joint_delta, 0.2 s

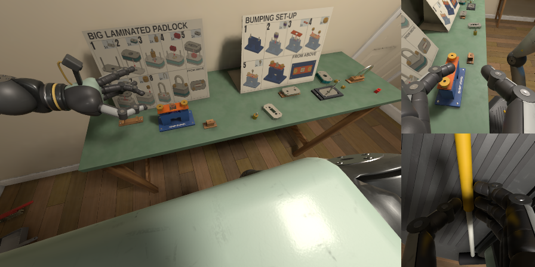R joints 18 5 -127 62 -16 -43 -72, 38 -22 289, -2 3 -100, -86 -51 0, 17, tips 0 -18 145, 23 17 147, 0 17 146, -23 17 147. L joints 51 64 -33 130 -48 29 167, 428 68 1053, 4 -94 -34, -100 -3 -3, 36, tips 0 28 145, 23 -103 129, 0 -26 146, -23 -98 133. Torso joints 608. Base. Head -16 58. Camera 118 -18 1320, 50 -15 -85, -28 -96 0

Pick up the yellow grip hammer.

R497495499483503511497501t500500500i500500500m500500500r500500500 L500500500500500500500499t500500500i500500500m500500500r500495495 B500500500 E501500
